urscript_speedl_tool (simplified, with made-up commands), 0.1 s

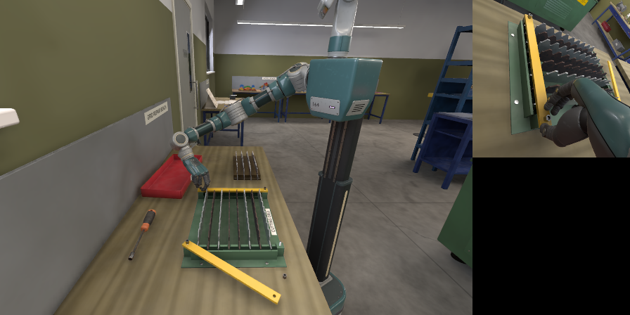R -150 493 857, -1 100 1, 83 2 -55, 21, tips 15 29 124, 24 65 125, 6 65 125, -10 39 63, -22 39 58. Base. Camera 553, 1 38 93, 100 -2 0

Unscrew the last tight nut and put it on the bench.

speedl(in_tool([-0.001, 0.003, -0.001, 0.01, -0.03, 1.93]), a=5)
rq_move(198)
set_thumb([0.000, 0.000, 0.000])
set_index([0.000, 0.000, 0.000])
set_middle([0.000, 0.000, 0.000])
set_ring([0.000, 0.000, 0.009])
set_little([-0.002, 0.001, 0.011])
set_base([0.000, 0.000, 0.00])
